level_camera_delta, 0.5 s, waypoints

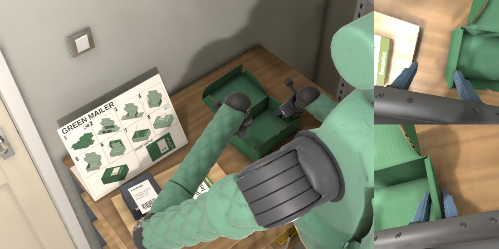R 267 1479 1337, -37 81 46, 78 0 63, 24. L 73 1395 1132, -5 99 12, 83 -2 56, 76. Base. Camera 1515, -5 75 66, 100 7 0

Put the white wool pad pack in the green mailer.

R532471460530500524500 L407504398498505502534 B500500501
